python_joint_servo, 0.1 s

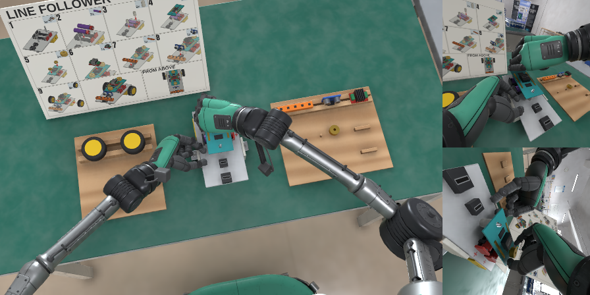R joints 48 25 -52 93 46 -47 -56, 593 3 109, 70 -2 -71, 1 100 -1, 20, tips 15 22 124, 15 72 125, 6 43 74, -10 40 66, -21 39 60. L joints 61 55 -84 104 68 -16 60, 493 47 77, -9 -75 -66, -99 12 0, 4, tips 16 -33 124, 15 -61 126, 6 -44 74, -10 -40 66, -21 -39 59. Torso joints 293. Base. Camera 171 58 1136, 30 -5 -95, -18 -98 0
right.servo_j([0.840, 0.444, -0.908, 1.617, 0.805, -0.828, -0.976])
right.gripper.move(0.020)
right.move_thumb(0.015, 0.022, 0.124)
right.move_index(0.015, 0.072, 0.125)
right.move_middle(0.006, 0.043, 0.074)
right.move_ring(-0.010, 0.040, 0.066)
right.move_little(-0.021, 0.039, 0.060)
left.servo_j([1.065, 0.962, -1.459, 1.823, 1.181, -0.285, 1.051])
left.gripper.move(0.004)
left.move_thumb(0.016, -0.033, 0.124)
left.move_index(0.015, -0.061, 0.126)
left.move_middle(0.006, -0.044, 0.074)
left.move_ring(-0.010, -0.040, 0.066)
left.move_little(-0.021, -0.039, 0.059)
torso.move(0.293)
base.move(0.000, 0.000, 0.000)

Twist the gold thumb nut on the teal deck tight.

right.servo_j([0.913, 0.476, -0.925, 1.497, 1.256, -0.823, -1.444])
right.move_index(0.016, 0.072, 0.125)
right.move_ring(-0.010, 0.041, 0.066)
left.servo_j([1.059, 0.955, -1.465, 1.810, 1.174, -0.285, 1.048])
left.gripper.move(0.005)
left.move_thumb(0.008, -0.032, 0.124)
left.move_index(0.014, -0.061, 0.125)
left.move_ring(-0.010, -0.040, 0.067)
